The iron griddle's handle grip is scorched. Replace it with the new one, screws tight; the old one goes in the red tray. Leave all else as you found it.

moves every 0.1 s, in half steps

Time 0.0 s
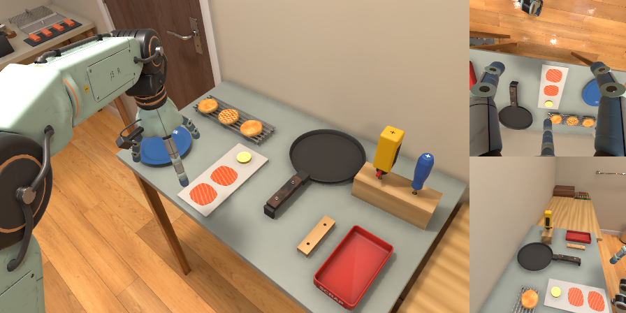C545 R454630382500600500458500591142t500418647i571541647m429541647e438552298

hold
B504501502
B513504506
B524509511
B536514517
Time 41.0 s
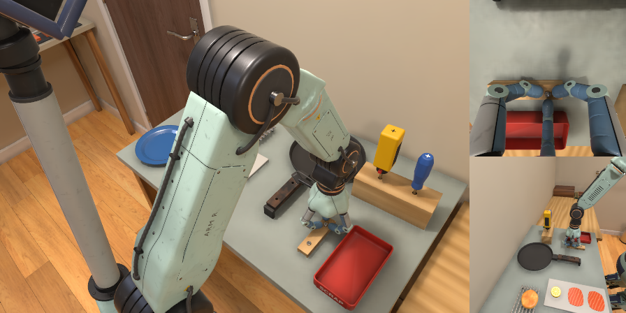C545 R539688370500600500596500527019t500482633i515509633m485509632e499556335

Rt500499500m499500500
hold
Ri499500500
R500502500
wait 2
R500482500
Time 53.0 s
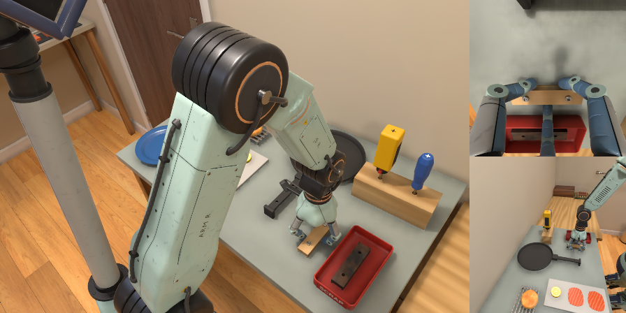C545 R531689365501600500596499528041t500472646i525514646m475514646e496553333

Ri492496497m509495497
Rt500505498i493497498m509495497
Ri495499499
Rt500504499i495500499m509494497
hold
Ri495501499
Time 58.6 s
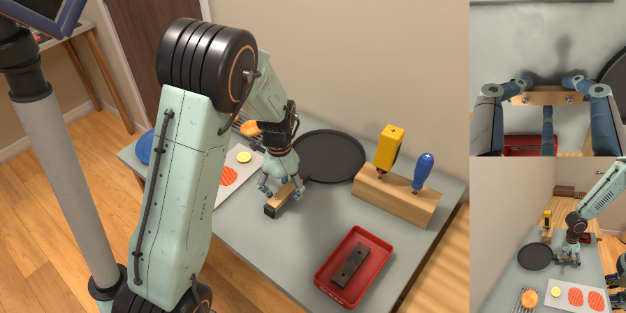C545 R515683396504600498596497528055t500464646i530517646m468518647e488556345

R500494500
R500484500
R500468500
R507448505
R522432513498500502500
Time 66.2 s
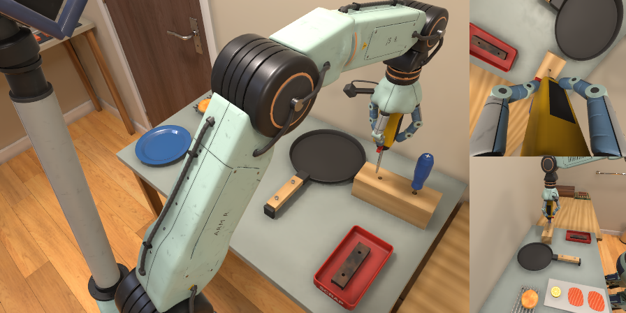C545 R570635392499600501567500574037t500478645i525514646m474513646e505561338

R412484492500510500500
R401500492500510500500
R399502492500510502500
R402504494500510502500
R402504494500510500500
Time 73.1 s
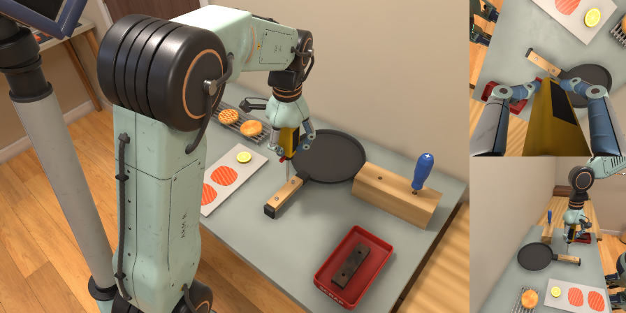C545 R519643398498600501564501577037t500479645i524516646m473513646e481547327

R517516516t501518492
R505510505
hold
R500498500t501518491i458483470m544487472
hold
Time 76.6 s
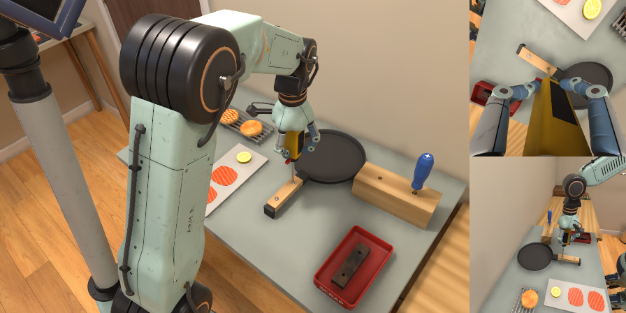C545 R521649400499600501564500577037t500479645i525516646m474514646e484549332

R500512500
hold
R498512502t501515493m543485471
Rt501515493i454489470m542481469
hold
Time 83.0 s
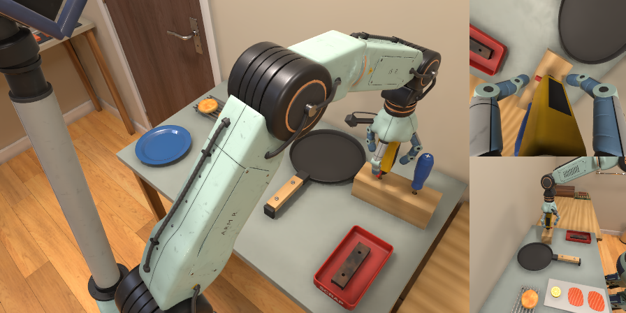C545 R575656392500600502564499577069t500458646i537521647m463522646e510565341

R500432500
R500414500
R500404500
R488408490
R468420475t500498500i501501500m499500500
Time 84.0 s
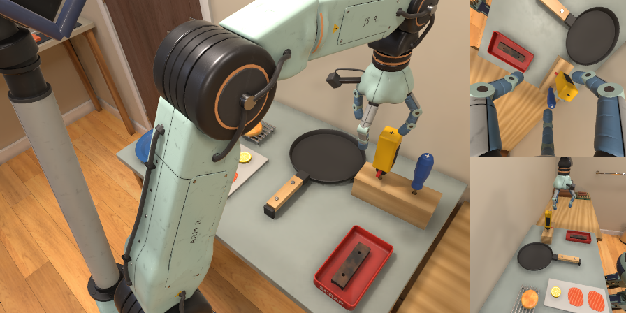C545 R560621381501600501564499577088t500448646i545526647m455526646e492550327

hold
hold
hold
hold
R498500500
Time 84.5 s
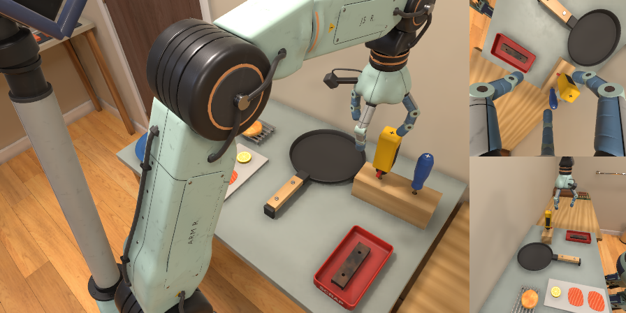C545 R559620380500600500564500577088t500448646i545526647m455526646e491549326

hold
R500500500
hold
hold
hold
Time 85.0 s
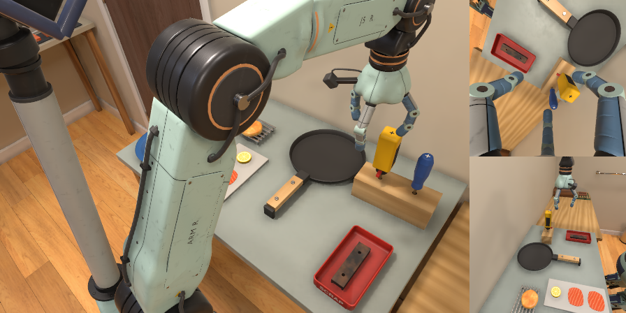C545 R559620380500600500564500577088t500448646i545526647m455526646e491549326

hold
hold
hold
hold
hold
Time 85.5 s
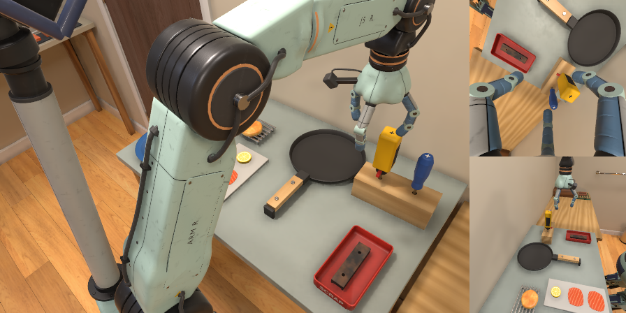C545 R559620380500600500564500577088t500448646i545526647m455526646e491549326

done
